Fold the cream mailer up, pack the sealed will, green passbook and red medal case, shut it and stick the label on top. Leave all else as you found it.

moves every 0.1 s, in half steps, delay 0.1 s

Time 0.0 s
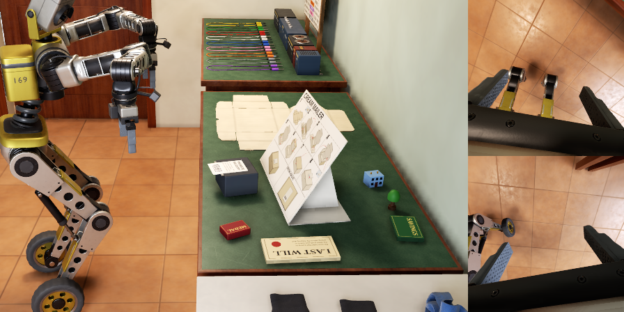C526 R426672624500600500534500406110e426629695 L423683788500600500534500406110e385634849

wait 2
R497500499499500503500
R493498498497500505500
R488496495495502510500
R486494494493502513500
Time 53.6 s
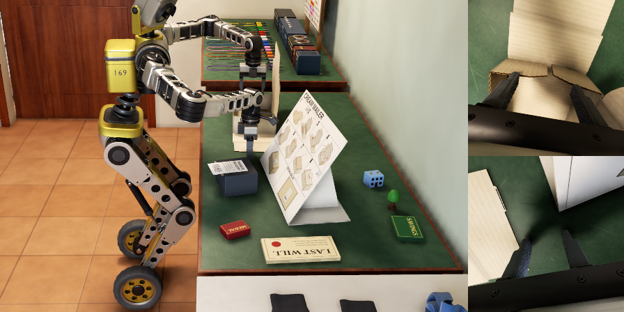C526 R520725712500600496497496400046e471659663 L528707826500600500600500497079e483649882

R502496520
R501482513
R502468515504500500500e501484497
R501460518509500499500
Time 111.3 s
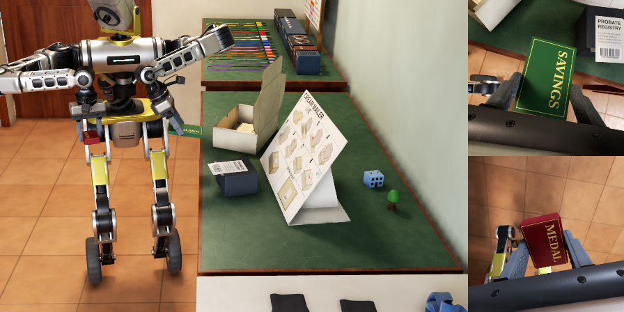C526 R384701692500600500408500460051e313651691 L462688689550587505510500400074e493621725

L501500502 B500500537
L503500501 B500500546
B499500555
R503498501 B499500563
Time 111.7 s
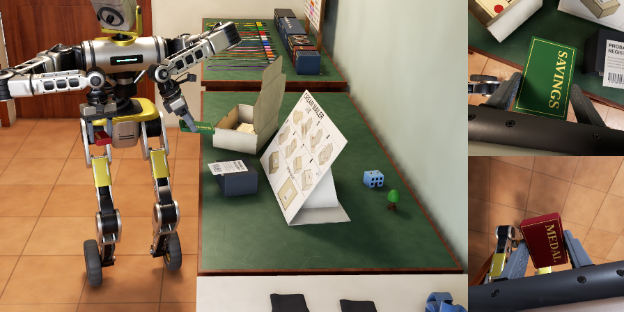C526 R396701691500600500415500448051e325651680 L474688698549587511522500403074e500621738

B500500569
B500500574
L500500500 B500500578
R500500500 B500500580
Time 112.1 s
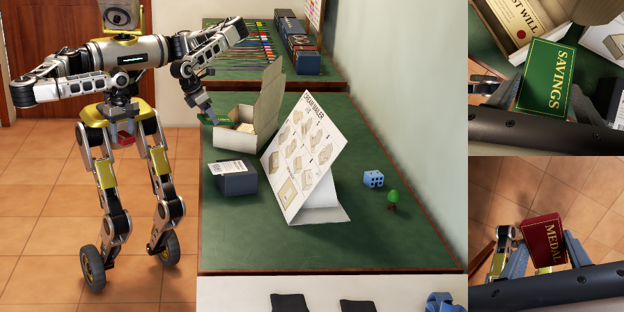C526 R416700693500600500428500431051e349651667 L490688716545587521543500410074e507621761

B500500581
B500500580
B500500578
B500500574
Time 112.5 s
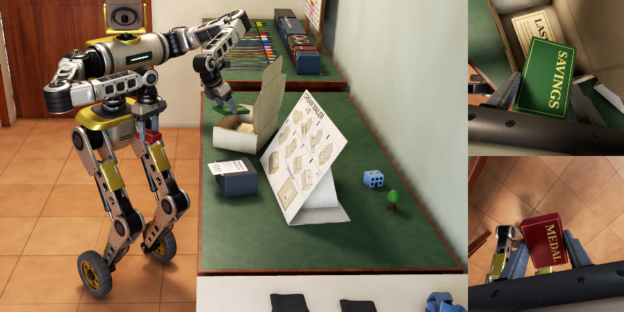C526 R437701699500600500446500416051e378651658 L503688740539587531563500422074e509621787

B500500569
B500500563
B500500556
B500500547
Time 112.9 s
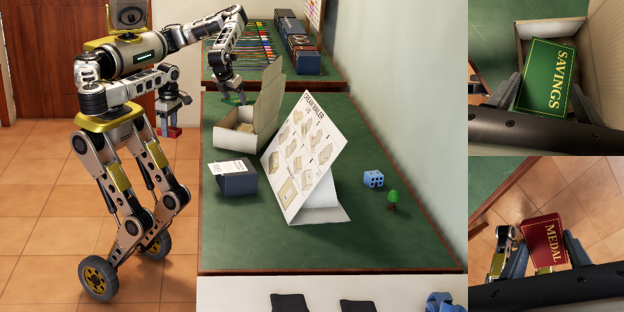C526 R452701708500600500463500407051e402651657 L509688760532587538577500436074e506621807

B500500537
R498500499 B500500526
B500500515
L499498497
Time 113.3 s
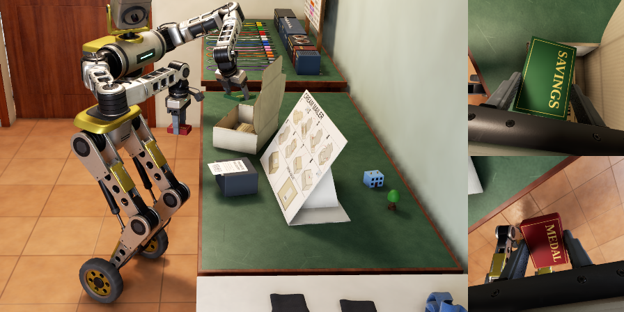C526 R458701713500600500471500404051e412651657 L511688770529587541582500442074e503621816

hold
hold
L500500500
hold
hold
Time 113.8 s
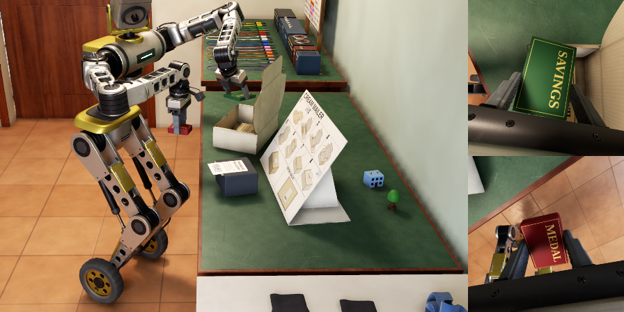C526 R458701713500600500471500404051e412651657 L511688770529587541582500442074e503621816

L509518469506490496500
L515538436512480493500e485520399
L519548420515478492500e472526375
L519548425513480491500e468542384
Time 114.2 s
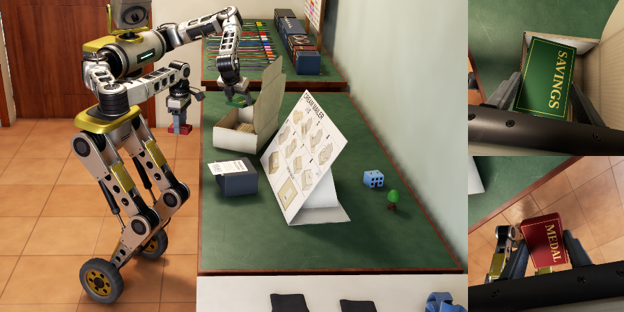C526 R458701713500600500471500404051e412651657 L513695759526582551588501452074e500625799

L516560441511484492500
L509574458507488495500
L506582478504494495500
L504582493
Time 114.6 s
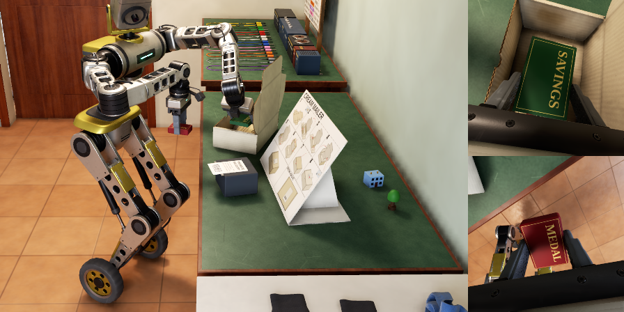C526 R458701713500600500471500404051e412651657 L516709750524578558592500461074e496638784

L501566498
L500546500
L500522500
L500508500
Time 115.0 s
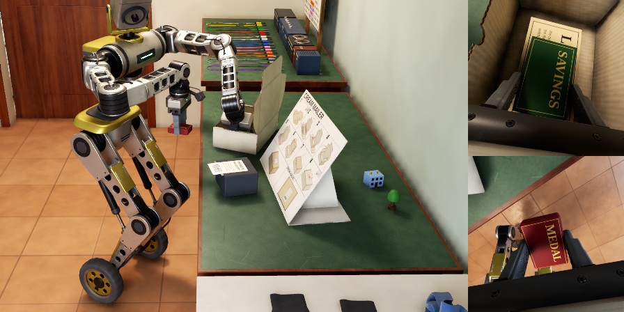C526 R458701713500600500471500404051e412651657 L516720749525577558592500461074e496645782

hold
hold
L500500500
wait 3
L500500500500500500515
hold
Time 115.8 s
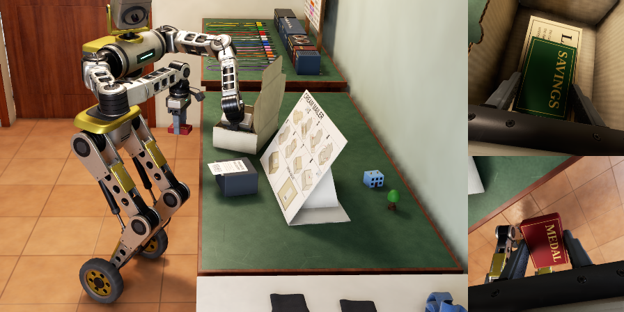C526 R458701713500600500471500404051e412651657 L516720749525578558592500461089e496645782

hold
hold
L500484500
L500442500
L500408500497502501500
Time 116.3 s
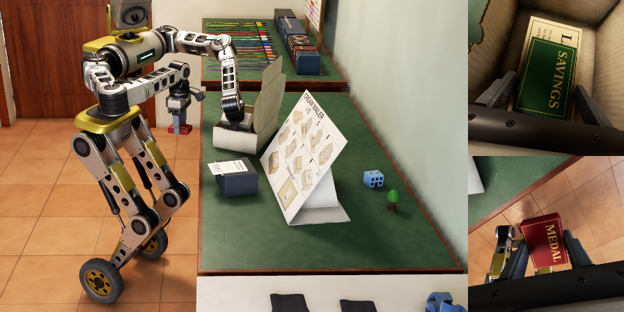C526 R458701713500600500471500404051e412651657 L516717749525577558592500461089e496642783

L500402500497506501500
L502422501496512500500e502444523
L506454501491524500500e506452529
L510480503487532500500e511462541
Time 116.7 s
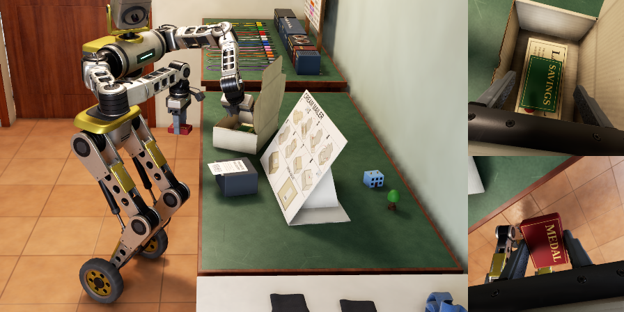C526 R458701713500600500471500404051e412651657 L516699749529579554589498454089e497630789

L513492506485534499500
L514492509485536499500
L514490511484536501500
L516490517485536504500
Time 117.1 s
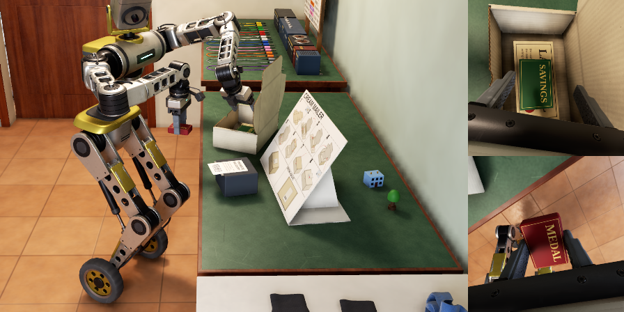C526 R458701713500600500471500404051e412651657 L519697751541584535574492433089e501625801

L520492523485534504500
L520492528485534504500
L523490531484534506500
L524490536484536506500e507496599
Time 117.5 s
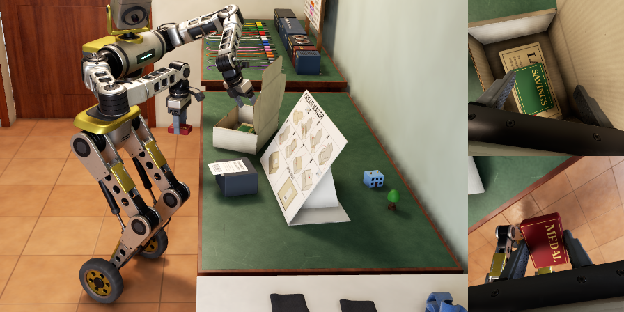C526 R458701713500600500471500404051e412651657 L523695756545588514555485418089e504623819

L526490542484536506500
R514498509 L526490546485534508500
R545494531500502500500 L529490550487534509500
R574490549500504500500 L531488555487534509500
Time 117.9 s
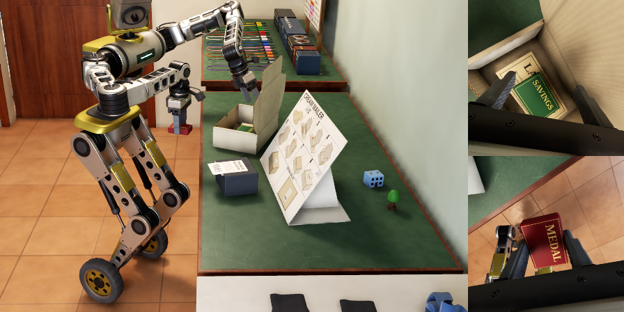C526 R460700714500600500471500404051e417651659 L528692765541591492533477408089e504625842

R584492556500504500500 L533488561486534511500
R584494556500504500500 L535484566486534511500
R586496557499506497500 L536482571488536512500e462530586
R586496557499506497500 L539482575488536512500
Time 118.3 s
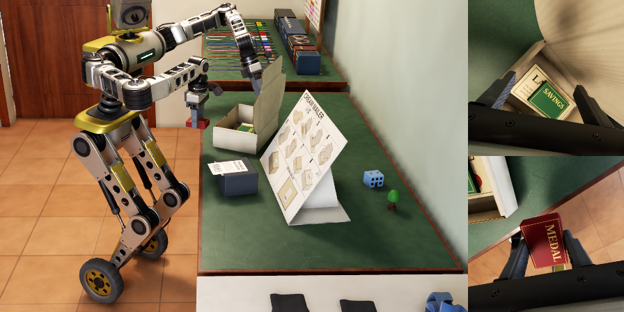C526 R477699726499600500468499405051e435650672 L535689778530592473511469406089e497632864

R586498557501506498500 L542480578489536513500
R586500557501506498500 L545478580491534514500
R586500556 L551476578490534515500
R586498556501504498500 L555476574490536515500
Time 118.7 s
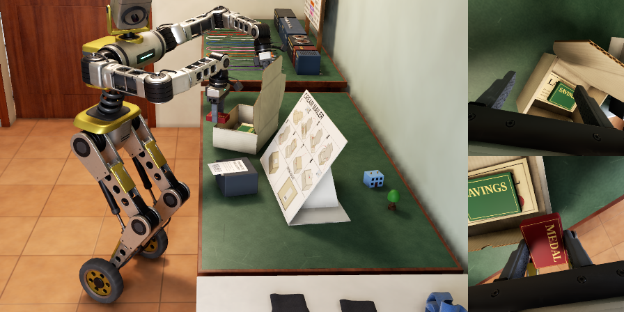C526 R495699738499600500464500407051e448650688 L545685795512591460491461408089e492638873

R586500556 L562478564492536516500
R576504550498502499500 L562480546493534514500
R552514534499502497500 L554486522495526511500
R532520520 L545490504498520508500e539488425
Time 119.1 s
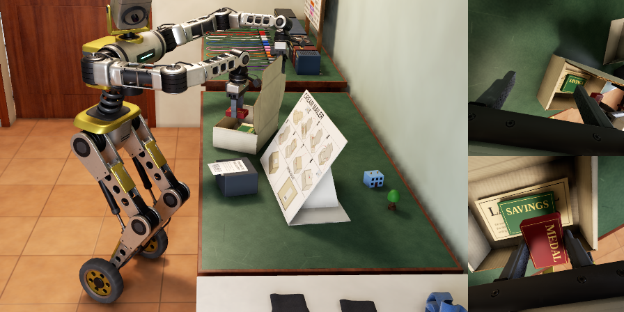C526 R512699750499600500462499408051e456649706 L557680807491588453474453416089e499638863

R525524512501502498500 L541492498499516506500
R522534513 L537492498499514506500
R514558509 L522498500
R504574502
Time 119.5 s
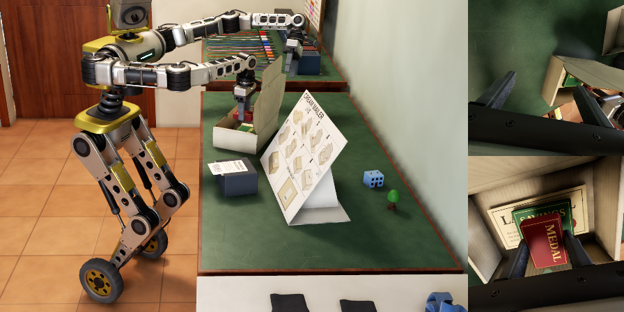C526 R517706753500600500461500408051e458653712 L565678807481586454467450420089e506637847

R499564497
R500542500 L502500501500500500500
R500520500
R500506500 L500500500
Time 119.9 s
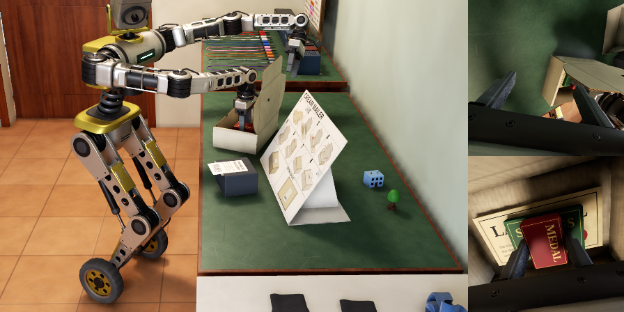C526 R517717753500600500461500408051e458658712 L566678807481587454467450420089e506637846

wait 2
R500500500
hold
L500500500
hold
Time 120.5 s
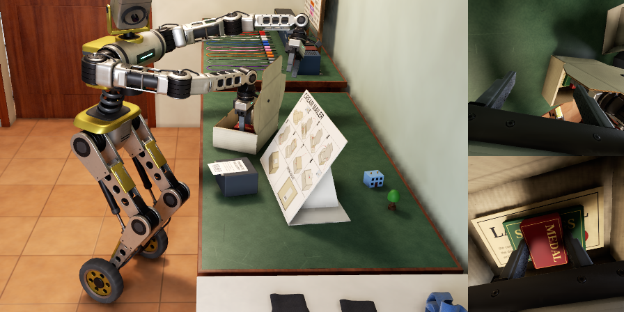C526 R517717753500600500461500408051e458658712 L566678807481587454467450420089e506637846

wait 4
R500500500500500500515 L500500500500500500460
L500500500500500500460
L500500500500500500460
L500500500500500500460
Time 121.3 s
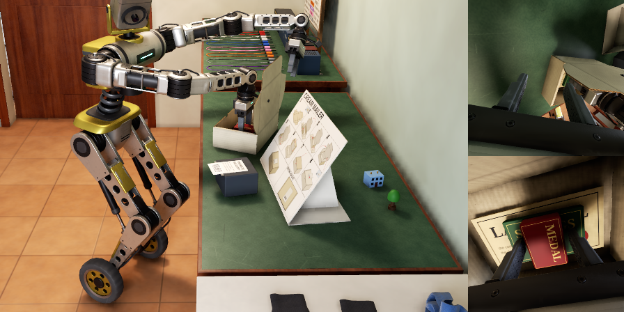C526 R517717753500600500461500408066e458658712 L566678807481587454467450420049e506637847

L500500500500500500460
L500500500500500500484
R500498500
R500466500
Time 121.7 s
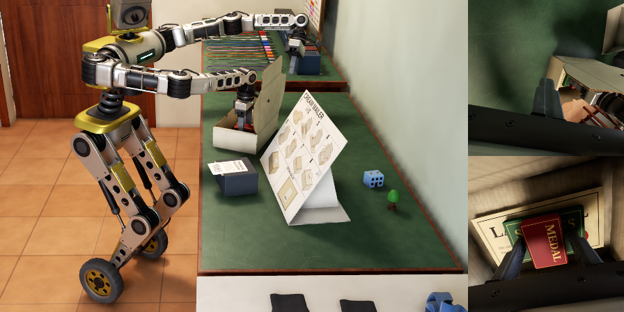C526 R517717753500600500461500408066e458658712 L566678807481587454467450420000e506637847

R501424498
R497406488504500497500
R492412471508500493500
R486434442514500489500
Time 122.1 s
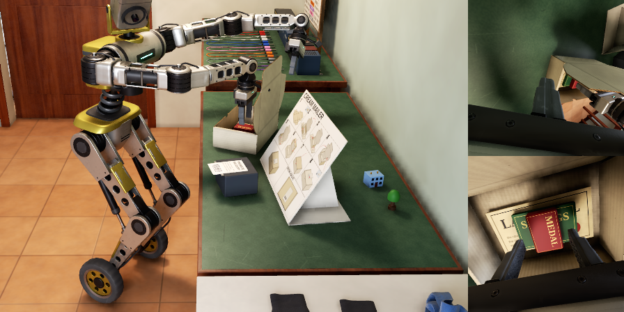C526 R517702751502600502461502408066e456649706 L566678807481586454467450420000e506637847

R480458417520500485500
R479472403523498485500
R478476400520498487500
R479476401518498491500
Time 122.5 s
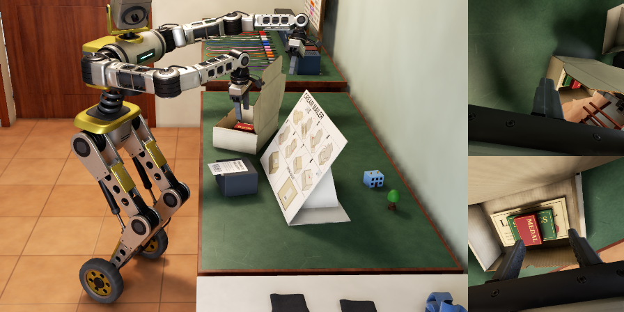C526 R513693733513598516463520409066e445650682 L566678807481586454467450420000e506637847

R481474402517500493500
R485472399516500494500
R487472398514498498500
R494470399516498499500 L494500484
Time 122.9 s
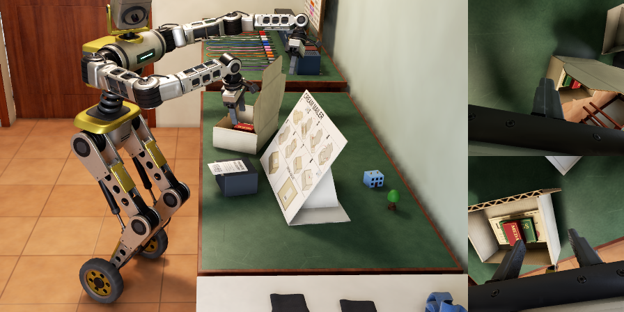C526 R509687712518594528465532412066e433651670 L566678807481586454467450420000e506637847

R504466402518500500500 L488500465
R522468413519500498500 L485500457
R541470429520500496500 L486500460500502500500
R543480452517500497500 L488500470
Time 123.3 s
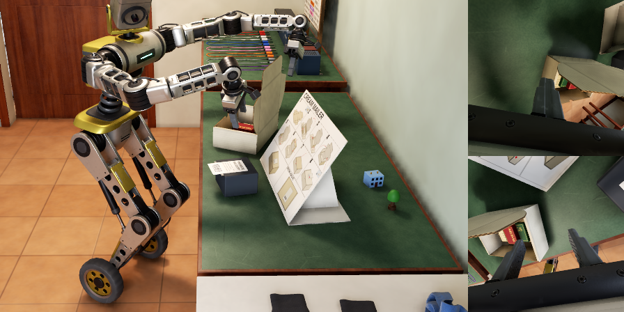C526 R511680692519589541466545417066e433650670 L563678800481587454467450420000e506637847

R524490478 L494500484
hold
hold
R500500500500500500500
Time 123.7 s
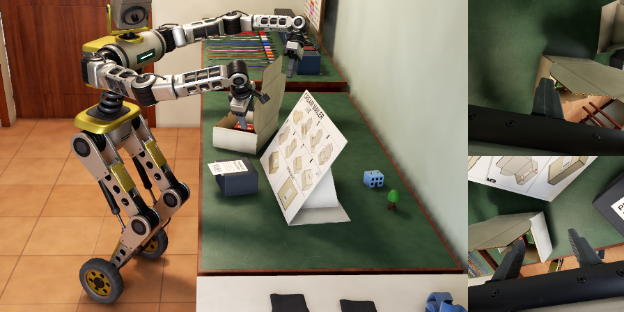C526 R516678688519587546466550420066e436648672 L562678797480587454466450420000e506637847

hold
hold
R508502515500500500460 L496502494
R512504530500500500460 L495504488
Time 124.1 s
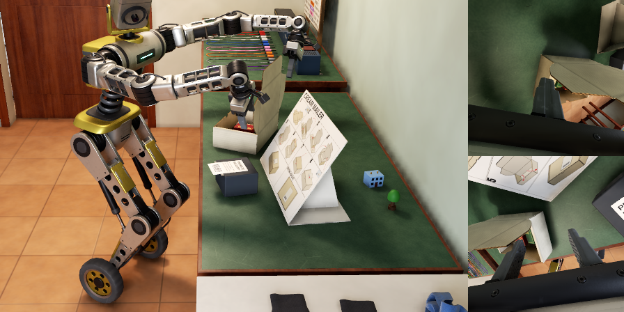C526 R516678688519587546466550420066e436648673 L562678797480587454466450420000e506637847

R516506537500500500460 L494504486
R514506536 L494504486
R514504536 L494504486
R514504536 L494504486
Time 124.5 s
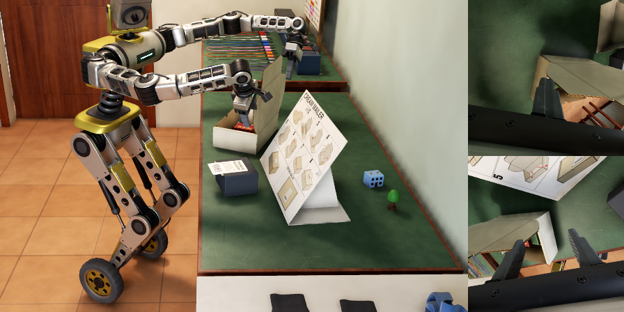C526 R519679695519587546466550420057e439649675 L561679794480587454466450420000e505637848

R507502530500500500460 L488502488
R498500526500500500474 L481500489
R489500522 L479498492
R485500517 L476500495e489490523
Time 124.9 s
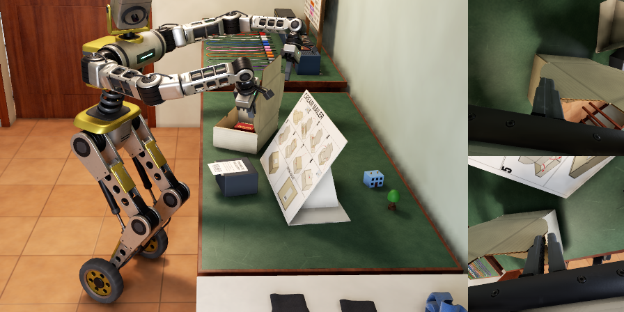C526 R520679702519587546466550420000e439650675 L558680792480587454466450420000e505637850

R479500525 L466500497e487492531
R472500535 L453500495
R467498549 L444498488
R470498561 L439496479
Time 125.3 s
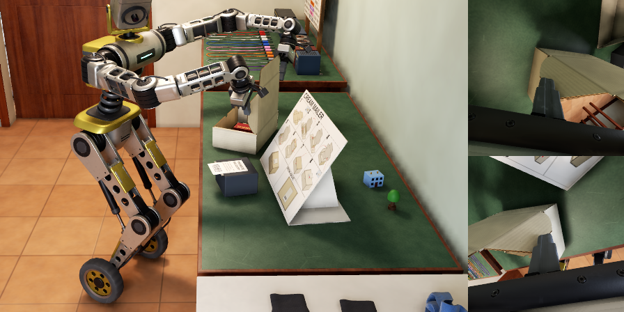C526 R514679706519587545466549420000e434651671 L551680792481587455466451420000e501636858

R481500562 L445498471
R493500559 L455500465
R508502557 L463500457
R512500548 L475500461
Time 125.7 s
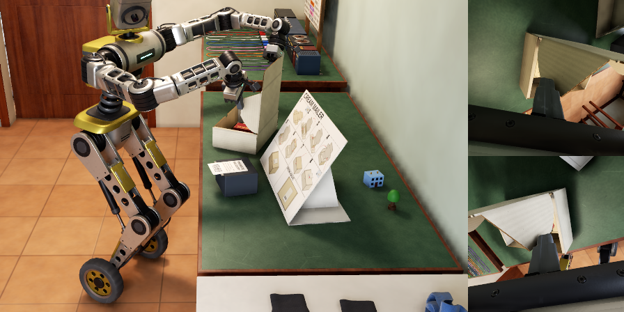C526 R511679718519587546466550420000e435652672 L540679786481587454466450420000e499636861

R500496496 L504496506e497494501
R487490440 L534492552e493496510
R496490418 L554490558
R512496430 L559496538
